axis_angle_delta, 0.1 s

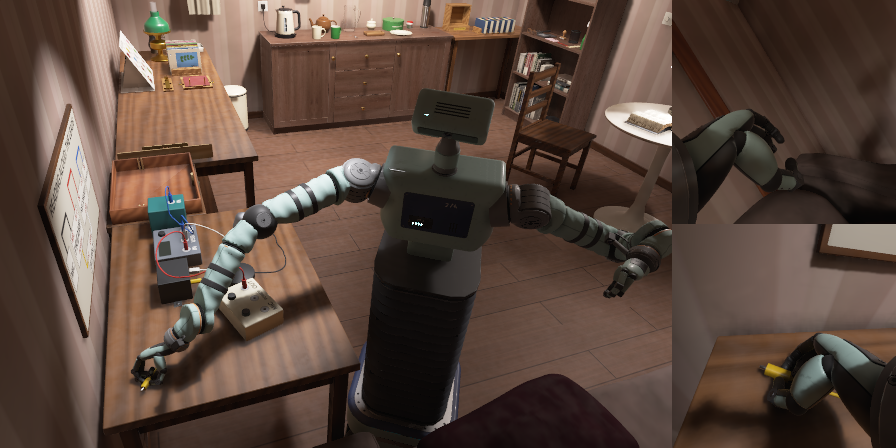R 652 -607 0, 61 5 -79, 3 -100 -4, 4, tips 15 27 90, 15 49 91, 5 36 61. L 379 381 314, 47 -46 -76, -79 18 -59, 15, tips 14 -20 91, 14 -59 92, 5 -37 62. Base. Camera 1293 2 998, -81 -20 -55, -26 97 4

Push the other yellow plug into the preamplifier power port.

right position: 0.0 0.0 0.0; gripper: 0.0; thumb: 0.2 1.9 -1.2; index: 0.4 -1.9 -1.3; middle: 0.0 0.0 -0.3
left position: 0.0 0.0 0.0; thumb: -0.1 0.1 0.0; index: 0.0 0.0 0.0; middle: 0.0 0.0 0.0
base: 0.0 0.0 0.0
